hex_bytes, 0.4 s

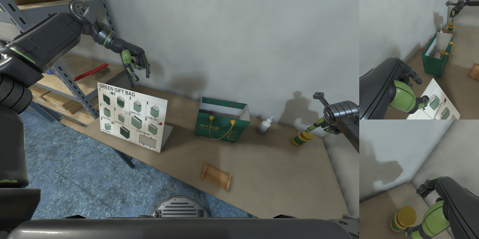R 692 494 351, 7 99 14, 99 -8 11, 75, tips 15 2 124, 24 91 125, 7 92 126, -10 40 66, -21 39 60. L -149 251 434, 22 90 -37, -85 -1 -53, 15, tips 15 -26 125, 15 -68 126, 6 -44 74, -10 -40 66, -21 -39 59. Base. Head 0 50. Camera 1413, 0 77 64, 100 0 0

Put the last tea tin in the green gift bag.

7D27CC9F680080080038A8008008008008008008008008008008008008008008007FD7FC800800800800D6C800800800800800800800800800800800800800800800800800800800800
